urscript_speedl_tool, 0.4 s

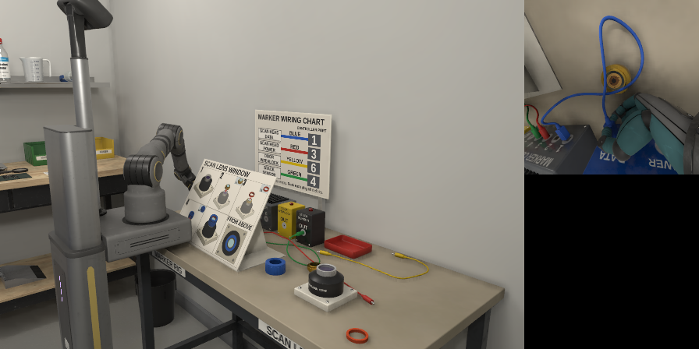R -198 489 1705, 89 7 -44, -9 100 -1, 4, tips 16 27 91, 16 49 92, 5 38 52. Base. Camera 531, 0 21 98, 100 0 0

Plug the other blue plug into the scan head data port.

speedl(in_tool([-0.001, 0.001, 0.001, 0.00, 0.00, 0.00]), a=5)
rq_move(255)
set_thumb([0.000, 0.000, 0.000])
set_index([0.000, 0.000, 0.000])
set_middle([0.000, 0.000, 0.000])
set_base([0.000, 0.000, 0.000])
